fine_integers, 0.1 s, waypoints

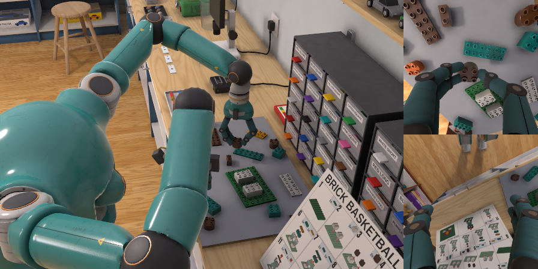R 366 -102 277, 0 1 -100, 9 100 1, 126, tips 0 -75 146, 12 74 147, -12 74 147. L 443 421 79, 1 1 -100, 97 -23 1, 22, tips 0 20 144, 12 -19 146, -12 -20 146. Base. Camera 446 -827 955, -8 82 -57, 100 9 -1
36629,-10209,27715,1454,31376,114,12610,0,-7490,14558,1151,7364,14674,-1152,7364,14674,44333,42087,7851,-24658,-19444,-276,2192,0,1955,14425,1151,-1921,14573,-1151,-1973,14612,0,0,0

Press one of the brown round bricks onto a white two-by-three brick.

36720,-10167,27651,1454,31378,124,12610,0,-7487,14559,1152,7360,14675,-1151,7360,14675,46291,35142,8181,-20034,-24108,-177,758,0,-545,13220,1152,-1,13833,-1151,223,13718,23,7,1
